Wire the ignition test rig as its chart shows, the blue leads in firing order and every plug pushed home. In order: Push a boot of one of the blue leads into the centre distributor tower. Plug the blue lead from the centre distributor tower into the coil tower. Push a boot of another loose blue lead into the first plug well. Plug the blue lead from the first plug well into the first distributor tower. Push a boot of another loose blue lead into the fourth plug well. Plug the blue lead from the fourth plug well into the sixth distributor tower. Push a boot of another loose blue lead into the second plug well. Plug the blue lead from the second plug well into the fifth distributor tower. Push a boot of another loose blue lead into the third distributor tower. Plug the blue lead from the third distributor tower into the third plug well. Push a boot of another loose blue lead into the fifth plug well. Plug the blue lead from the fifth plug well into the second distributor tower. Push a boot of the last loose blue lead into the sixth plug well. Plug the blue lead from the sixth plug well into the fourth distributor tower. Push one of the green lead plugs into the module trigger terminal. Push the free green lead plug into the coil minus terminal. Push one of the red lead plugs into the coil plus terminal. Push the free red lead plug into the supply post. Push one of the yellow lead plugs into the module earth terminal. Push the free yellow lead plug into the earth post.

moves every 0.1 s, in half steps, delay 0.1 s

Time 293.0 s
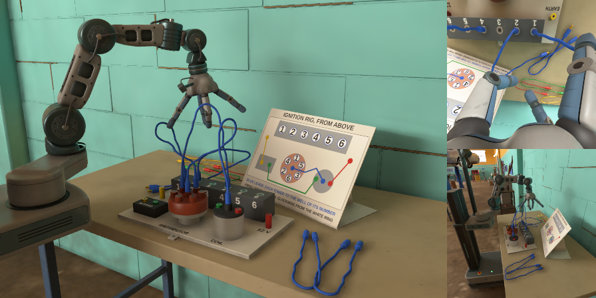C516 R482575602510600502490499600025t500478658i616500645m500522657r376500638e410505571

R439582528503590514500i514500489
R446588520505576513500i519500486
R460590518505554511500i528500479
R474592517503532506500i536500473
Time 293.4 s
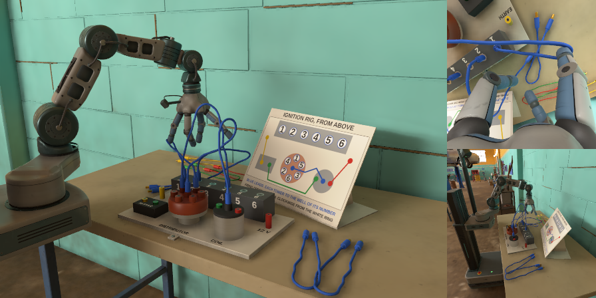C516 R472593603503600499542500591025t500478658i593500659m500522657r376500638e409508574

R482588516i542500468
R486572517i545500464
R488552517i549500458
R488532521i549500456
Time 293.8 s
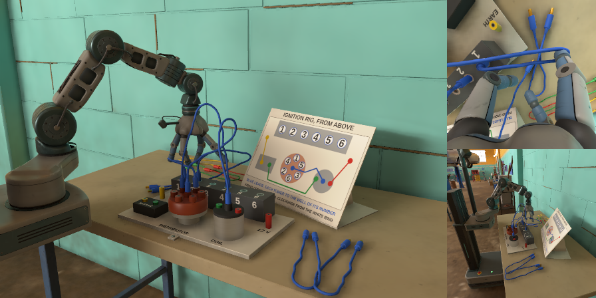C516 R471609602500600499548501588025t500478658i595500658m500522657r376500638e414511575

Ri548500453
Ri546500452
Ri544500451
Ri543500448
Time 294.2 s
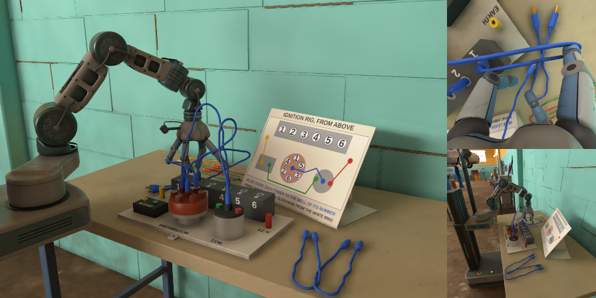C516 R472611601499600501547500588025t500478658i609500650m500522657r376500638e415512574

Ri541500447
hold
R478510538
Ri534500452
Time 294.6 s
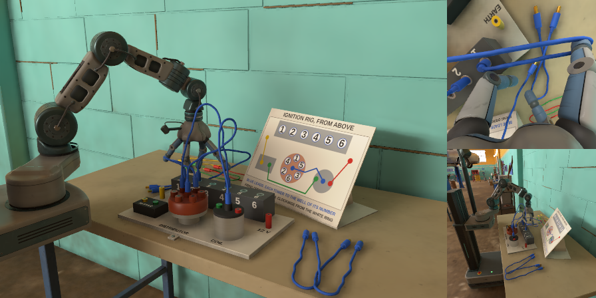C516 R472611600498600502545499589025t500478658i618500643m500522657r376500638e416512573

hold
R476508538495514493500i533500453
R479500530495502491500
R482490522493490489500
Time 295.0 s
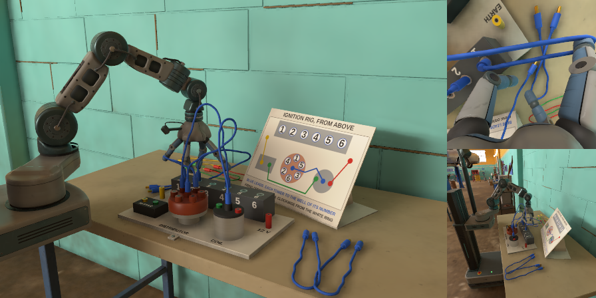C516 R472610600498600503543498590025t500478658i619500642m500522657r376500638e415511573

R487478511491480487500i530500456
R492466501492474483500i525500462
R494452497492480479500i521500466
R496440496492490477500i518500470
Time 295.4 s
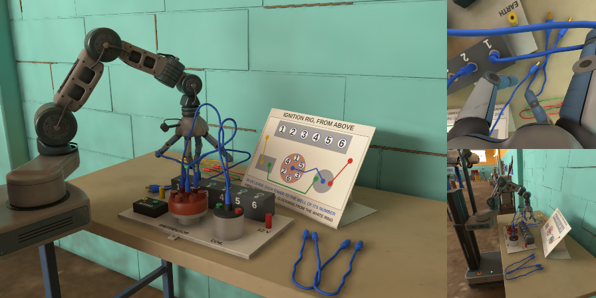C516 R472604599506600501519498598025t500478658i632500629m500522657r376500638e408507571

R499436494493494475500i516500474
R498434496495496475500i515500476
R498432496494496477500i514500479e440486494
R500434496494494477500i513500481
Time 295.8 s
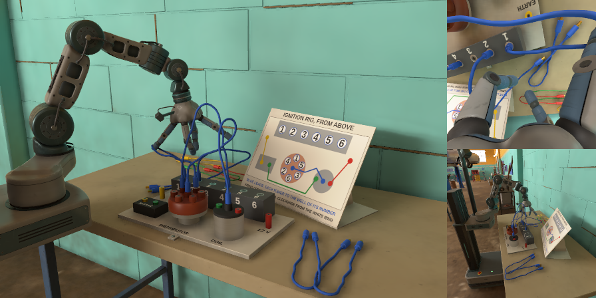C516 R473590598523597499511498599025t500478658i633500629m500522657r376500638e395502569

R498448498496494481500i512500483
R498464498497498488500i511500484
R500482500497500494500i511500485
R498492502i509500488
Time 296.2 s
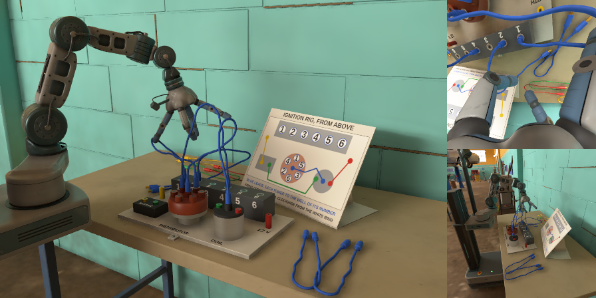C516 R473580597535594498508499600025t500478658i633500629m500522657r376500638e389501568

R496498504i507500491
Ri506500492
Ri505500493
Ri504500495
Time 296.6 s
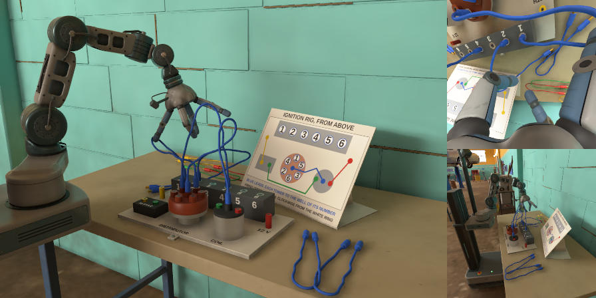C516 R473580597536593497508500600025t500478658i631500631m500522657r376500638e389501568

Ri502500497
Ri502500498
Ri501500499
Ri502500498
Ri501500499
R498490496500500498500i500500499
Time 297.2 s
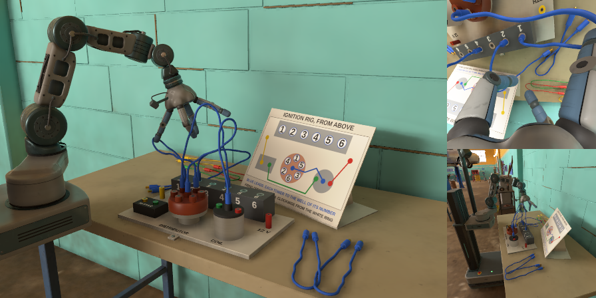C516 R473580597535594497507500600025t500478658i628500634m500522657r376500638e389501568

R497476492501502492500i499500500
R495458487500502484500i500500501
R496444483498504478500
R496436481497504474500i501500499
